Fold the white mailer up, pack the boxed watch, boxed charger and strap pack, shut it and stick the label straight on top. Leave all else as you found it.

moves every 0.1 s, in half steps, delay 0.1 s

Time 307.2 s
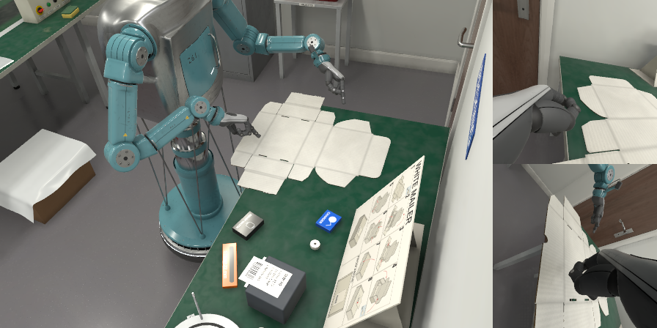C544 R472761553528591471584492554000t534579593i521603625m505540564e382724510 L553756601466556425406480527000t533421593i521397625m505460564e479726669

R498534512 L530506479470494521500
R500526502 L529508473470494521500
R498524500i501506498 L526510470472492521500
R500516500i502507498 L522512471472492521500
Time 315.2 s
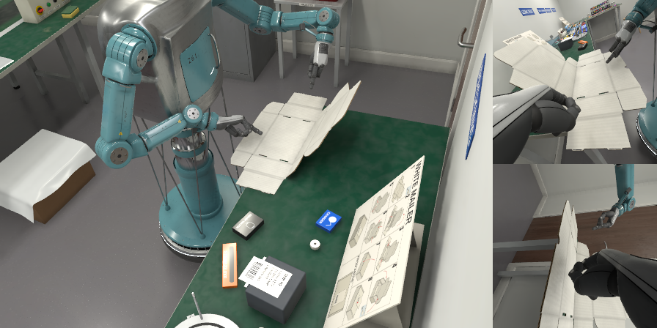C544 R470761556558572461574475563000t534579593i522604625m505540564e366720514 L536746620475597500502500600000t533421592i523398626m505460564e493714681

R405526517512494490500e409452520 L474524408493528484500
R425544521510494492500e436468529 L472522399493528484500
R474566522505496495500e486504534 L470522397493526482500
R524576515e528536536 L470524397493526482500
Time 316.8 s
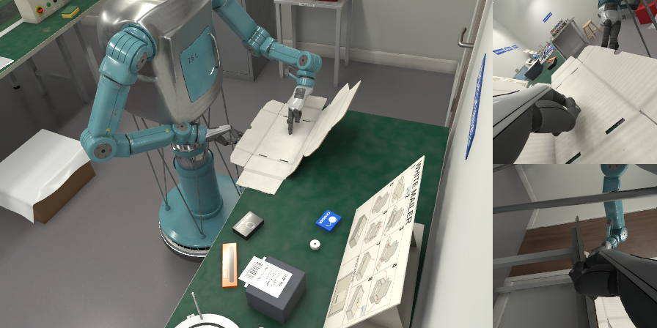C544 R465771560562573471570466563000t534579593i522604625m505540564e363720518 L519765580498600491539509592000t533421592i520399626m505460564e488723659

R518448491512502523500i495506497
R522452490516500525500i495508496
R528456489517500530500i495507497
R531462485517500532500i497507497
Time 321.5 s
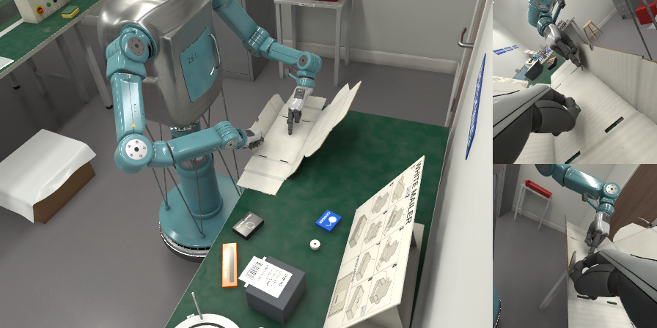C544 R476762545495597522576490565000t534579593i526609623m505540564e403700481 L519766580498600491539509592000t533421592i520397625m505460564e488723659

R513492482498502498500t500499499i494501499
R523484462495502495500i491496501
R522482447489502492500t500500499i491489503
R513484439486500489500i497493503
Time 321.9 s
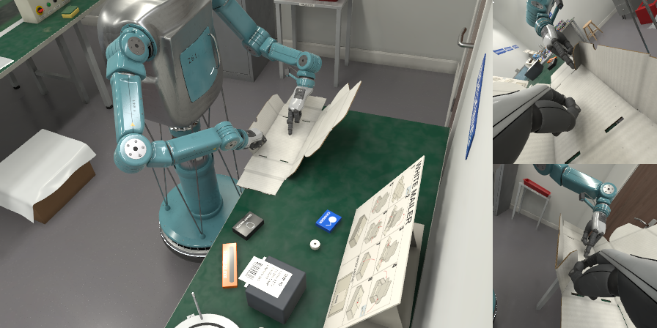C544 R480759538499598518576489564000t534578592i517607623m505540564e403697480 L519766580498600491539509592000t533421592i520397625m505460564e488723659

R512484425488498490500t500501500i503498501
R519484410495494493500i505501500
R524488401499492496500i504502499
R525496399499490496500i502501500
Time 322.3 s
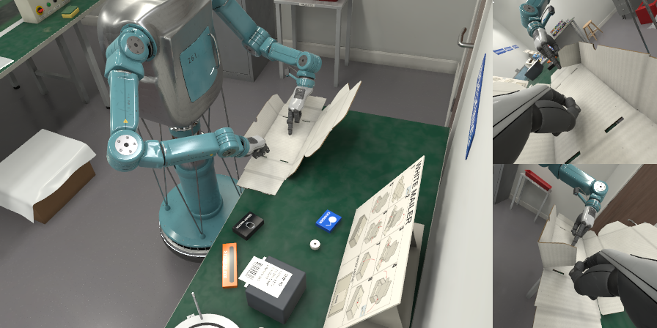C544 R483756521504599513573489567000t534579592i520604624m505540564e400692476 L519766580498600491539509592000t533421592i520397625m505460564e488723659

R527500399497490495500i501499501
R528502401499490496500
R542508414498490498500i500501500
R558514427497490495500
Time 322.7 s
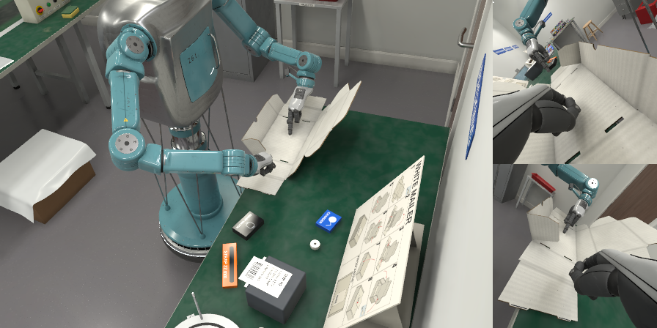C544 R490756500506599512568487572000t534579592i521604625m505540564e405692477 L519766580498600491539509592000t533421592i520398625m505460564e488723659

R577520445497488495500
R585522469497490495500
R576516516496490497500e585508534
R555506555494492497500e551502522
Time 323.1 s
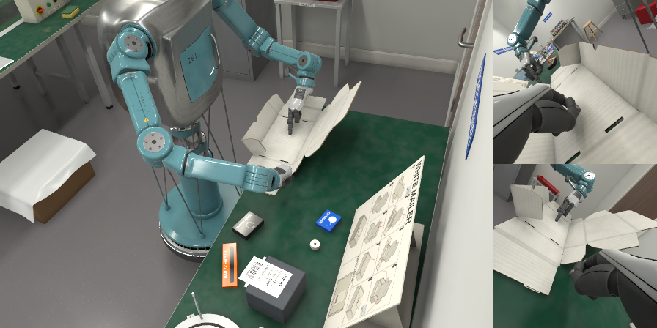C544 R506760495508599512561486578000t534579592i521604625m505540564e424696484 L519766580498600491539509592000t533421592i520397625m505460564e488723659

R511494553493496493500
R469482537492500488500
R451480534490502488500i501503499
R455482545490502486500i502504498
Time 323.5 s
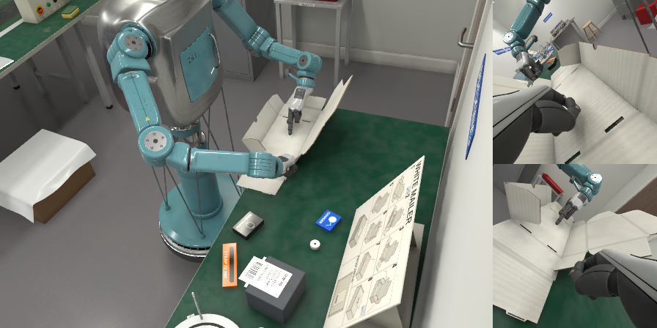C544 R503757504514599506560487579000t534579592i521605625m505540564e416695481 L519766580498600491539509592000t533421592i520398625m505460564e488723659

R468488555490502486500i502505498
R479494561490502486500
R490502563492500488500i501506497
R503508564496500491500
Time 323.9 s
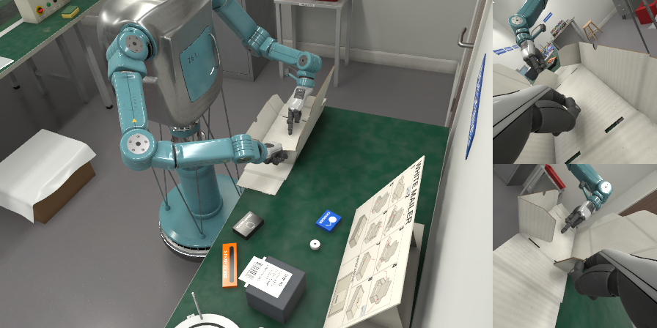C544 R499755516524597498560487579000t534579592i521605624m505540564e408694479 L519766580498600491539509592000t533421592i520398625m505460564e488723659

R520512557497500495500
R534514549498500498500i501507497
R544518537498500498500i500507497
R546522525498500498500i499507497
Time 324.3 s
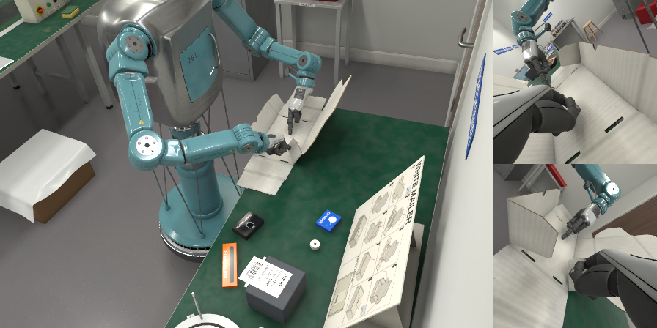C544 R505758527527596497559486579000t534579592i522608623m505540564e414699483 L519766580498600491539509592000t533421592i520397625m505460564e488723659

R532516512498500498500
Ri498502499
R502502498i499498501
Ri499493502
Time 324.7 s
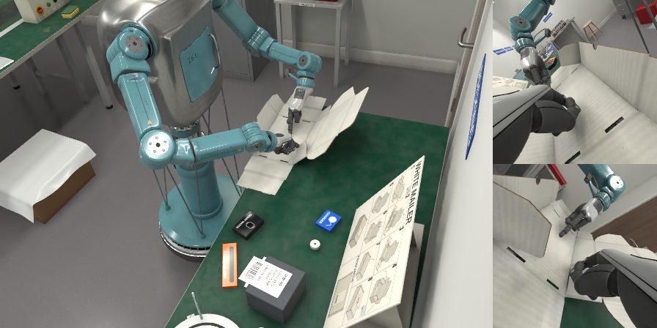C544 R509760529528596496559486579000t534579592i520611622m505540564e418701485 L519766580498600491539509592000t533421592i520397625m505460564e488723659

Ri500490503
Ri501489503
Ri502493502
R501502496i502493502
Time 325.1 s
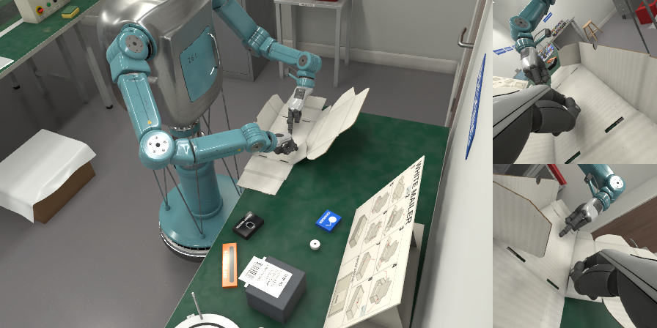C544 R509760528528596496559486579000t534579592i521599626m505540564e418701485 L519766580498600491539509592000t533421592i520397625m505460564e488723659

Ri501493502
hold
Ri498499500
Ri497507498
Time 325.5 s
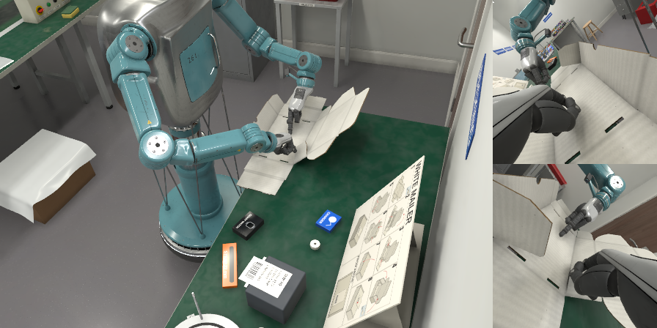C544 R509760528528596496559486579000t534579592i522594627m505540564e418701485 L519766580498600491539509592000t533421592i520397625m505460564e488723659

Ri495512496
Ri496514496
R493502517501496506500i498511496 L496508501
R480502541503488515500i502504499e518496503 L495492503
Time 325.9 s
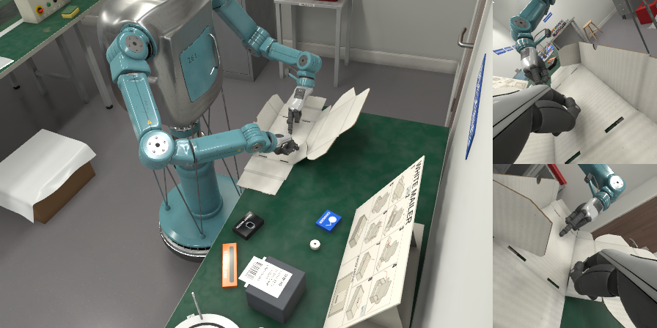C544 R508760529526596496559487580000t534579592i517608623m505540564e418701485 L519765580498600492539508592000t533421592i520398625m505460564e488723659

R473502558505484519500i505498501e525496507 L500472524507498497500
R470502562504484521500i507493503 L510452557503492494500
R476510555504486521500i503497501 L511454583499486492500
R487522538505486519500i499500500 L507474597498484491500
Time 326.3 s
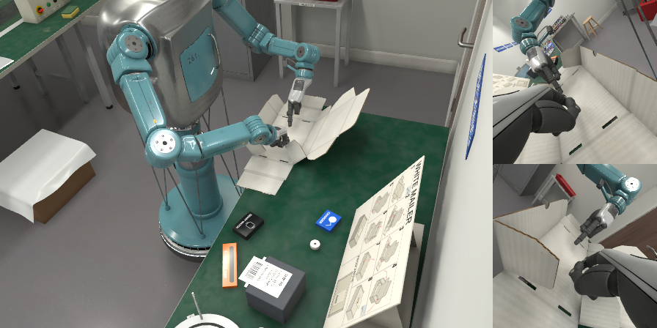C544 R502761540514599501552492585000t534579592i523605625m505540564e422701486 L520759588501600493536506593000t533421592i522398626m505460564e488722664

R498532520503488515500 L506488603497482493500
R505536507502490513500i498500500 L505492605497482493500
R504526501502494509500i499500500 L505494607497484493500
R500520500i499498501 L505494607497484493500
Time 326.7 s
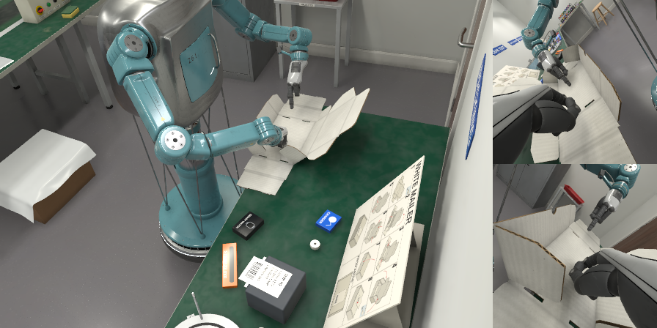C544 R502766544504600506545493589000t534579592i521606624m505540564e429703491 L521755612508599491522507597000t533421592i522398626m505460564e478718690

Ri499494502 L497496603497484493500e436472582
L482500598498484491500
Ri500493502 L453510577498482491500
Ri500496501 L424520547497482493500
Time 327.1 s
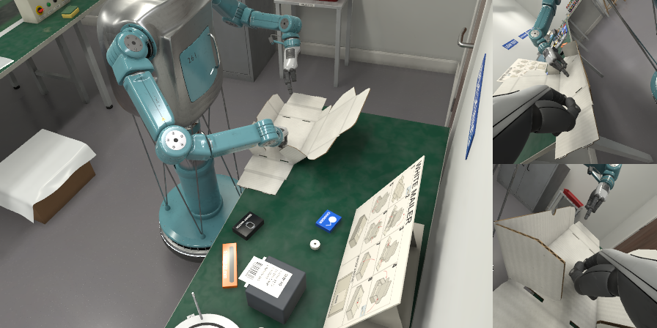C544 R502766545504600508545491589000t534579592i521603625m505540564e429703492 L518755632515598490510508599000t533421592i522398626m505460564e462712706

R497518495i501499500 L417522499497484493500e396504511
Ri501502499 L430514451497484493500e421528475
Ri502506498 L475500436498488500500e481536460
Ri502507498 L525490452498496510500e543530463
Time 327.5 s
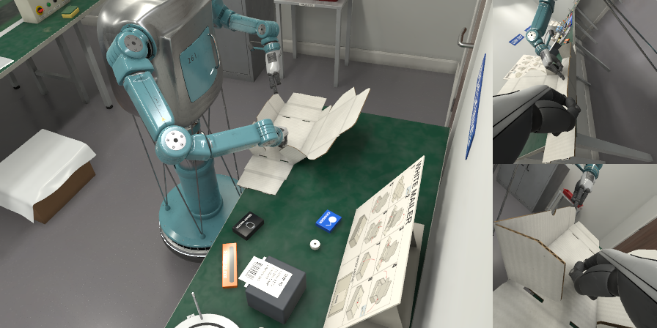C544 R502766544504600508545491589000t534579592i521605624m505540564e429703491 L505758626520597490500510599000t533421592i523399626m505460564e447716704

Ri502507497 L552490461499502516500
Ri501504498 L551492454500502520500
Ri501499500 L539496444500502520500
Ri500494503 L526502438499502518500
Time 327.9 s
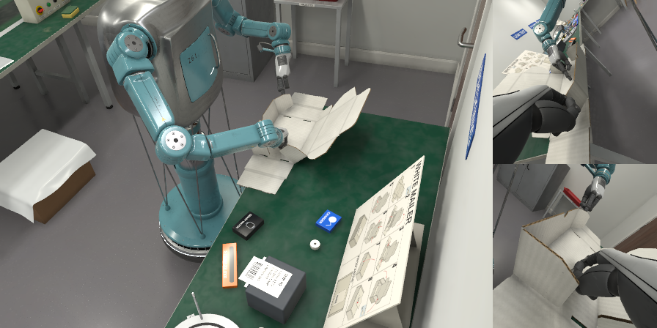C544 R502766544504600507545492589000t534579592i522611622m505540564e428703491 L513756618509599490500510599000t533421592i523400626m505460564e460720698

L510510437498502520500
Ri500494503 L495514436500502522500
Ri500493502 L478516443500502522500
Ri500492503 L462516452500502522500
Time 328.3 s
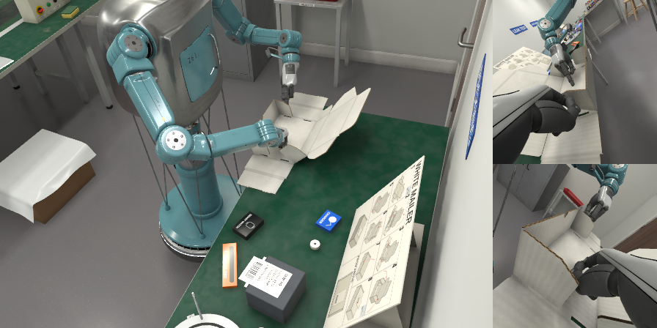C544 R502766544504600507545492589000t534579592i521609623m505540564e429703492 L512758604492599490500510599000t533421592i522400626m505460564e471725683

Ri500490503 L451518469498502520500e485516473
Ri500489503 L444520482499502516500
L459518492500502510500
Ri500493502 L482508499
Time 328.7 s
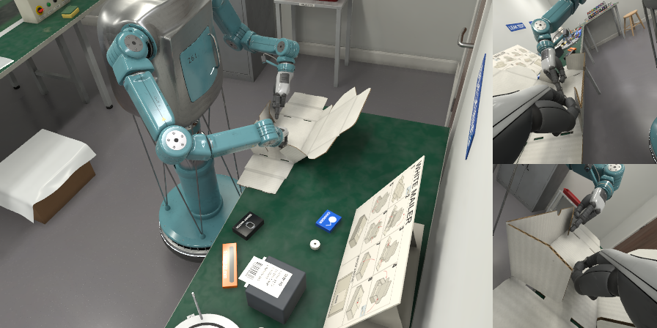C544 R502766545504600508545491589000t534579592i521607624m505540564e429704492 L502762599480597490500510599000t533421592i522399626m505460564e467727680

L512496502500500498500t500499498
Ri501493502 L538486505499498494500t500499499
Ri501493502 L552482514500498488500t500499500
Ri501493503 L552484526501498482500t500500501
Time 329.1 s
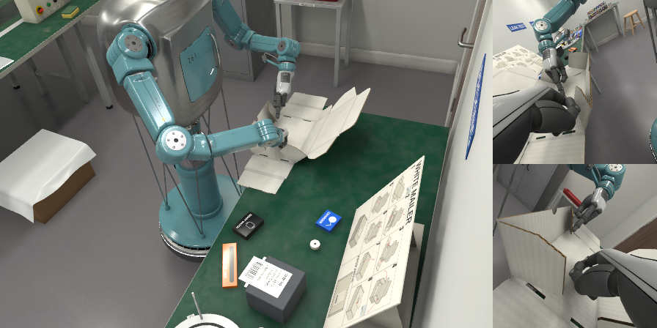C544 R502766545504600507545492589000t534579592i521608623m505540564e429704492 L508760600484598489499511599000t534421591i522398626m505460564e470726681

L534490523501498484500
Ri501493502 L514496511
Ri501492503
Ri500491503
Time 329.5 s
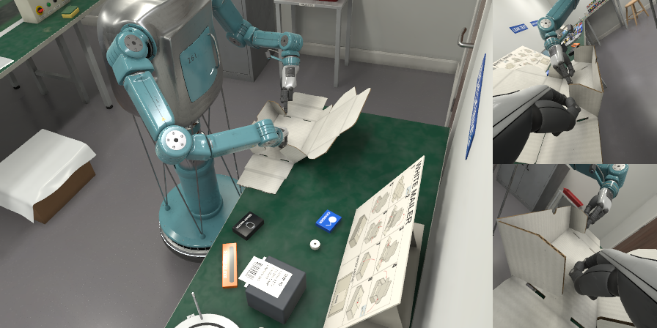C544 R502766545504600508545491589000t534579592i522607624m505540564e429703492 L512758603491599489499510599000t534421592i522399626m505460564e471725683

Ri500491503
Ri499490503
Ri499490503
Ri499489503
L500502498
hold
Ri501490503
Ri501492502
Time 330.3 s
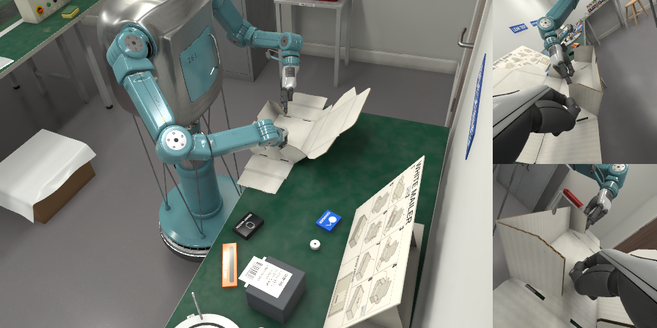C544 R502766545504600508545491589000t534579592i521606624m505540564e429704492 L512759603491599490499510599000t534421592i522399626m505460564e471725683

Ri502493502
L513498504500502500500
Ri501493502 L545488522498506498500
Ri501493502 L576482540498508498500
Ri500493502 L591486547499510496500
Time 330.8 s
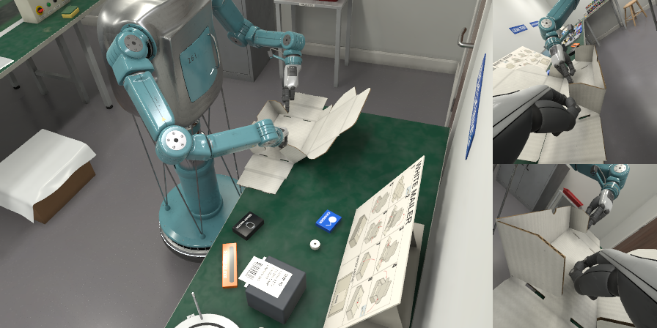C544 R502766545504600507545491589000t534579592i522608623m505540564e429704492 L518757606492599489502511599000t534421592i522399626m505460564e477722684

L593496548499510496500
L593500546499510496500
Ri499494502 L592502539499510496500
L594508521499510496500
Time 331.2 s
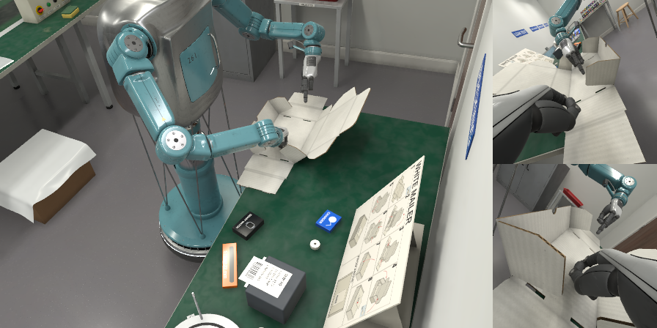C544 R502766545504600507545492589000t534579592i522608623m505540564e429704492 L538756616494599488510512599000t534421592i522399626m505460564e489717682

L592514499499510496500
L589520472499510496500
L572522450499508496500
R496514497493500503500 L529514428499508496500
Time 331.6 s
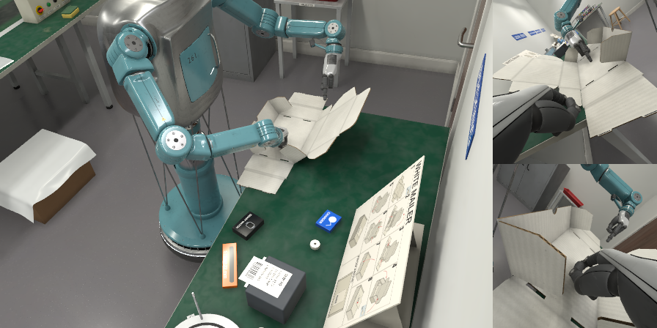C544 R502766545504600507545492589000t534579592i521608623m505540564e429703492 L556759614495599487518514597000t534421592i522399626m505460564e503710667

L487504428499508494500
Ri500494503 L461490466498504489500
Ri501493503 L447484500498500487500
Ri501493502 L441480512497498485500
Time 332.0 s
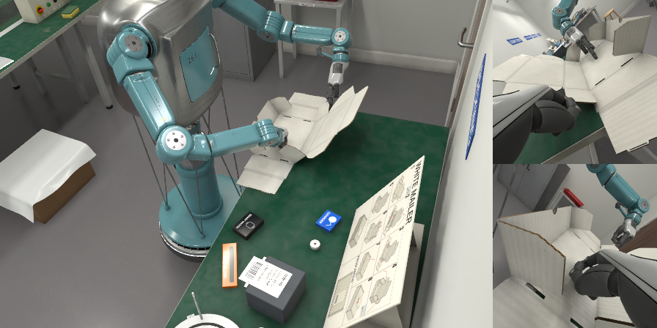C544 R502766544504600507545492589000t534579592i521608623m505540564e429703492 L554758603500599486522514596000t534421592i522400626m505460564e499714667

Ri501491503 L437482501495498483500
Ri502492503 L437488486495498483500e438532537
Ri502493502 L439496477497498483500
R496516497 L448504464496498487500
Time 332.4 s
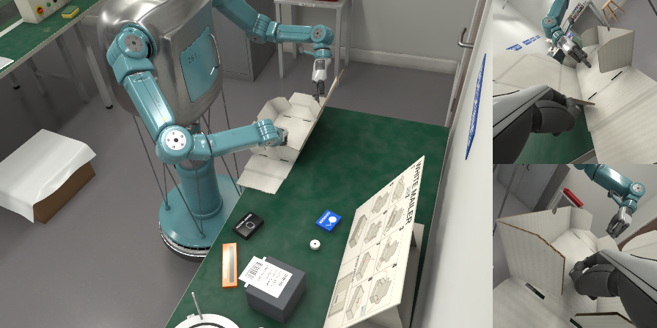C544 R502766545504600507545492589000t534579592i522607624m505540564e429703492 L543755603511598483522514596000t534421592i522399626m505460564e489719675

Ri500492503 L457510456498500491500
L473512446499500496500
Ri499494502 L488514441499500496500
L505520440
